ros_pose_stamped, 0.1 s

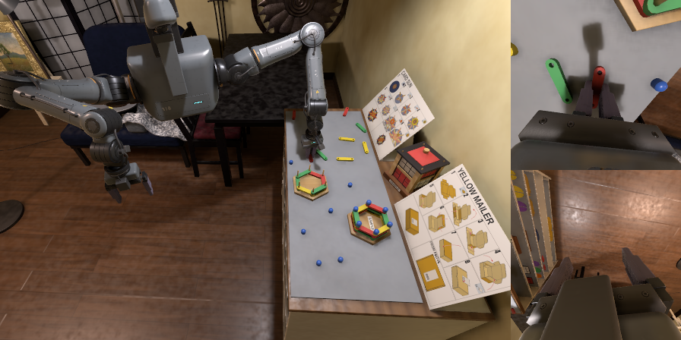R 463 -223 278, 0 0 -100, 0 -100 0, 94. L 255 541 22, 0 1 -100, -17 -99 -1, 17. Base. Camera 1121 44 1011, -65 16 -75, 28 96 -4
right_pose: {position: {x: 0.4632, y: -0.2226, z: 0.2776}, orientation: {x: 1.000, y: 0.000, z: 0.000, w: 0.000}}
right_gripper: {position: 0.0940}
left_pose: {position: {x: 0.2545, y: 0.5406, z: 0.0220}, orientation: {x: -0.997, y: 0.083, z: 0.000, w: 0.003}}
left_gripper: {position: 0.0168}
base: {forward: 0.0000, left: 0.0000, turn_left: 0.000}

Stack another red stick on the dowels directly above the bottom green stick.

left_pose: {position: {x: 0.2550, y: 0.5401, z: 0.0334}, orientation: {x: -0.997, y: 0.083, z: 0.000, w: 0.003}}
left_gripper: {position: 0.0000}
base: {forward: 0.0001, left: 0.0001, turn_left: 0.000}
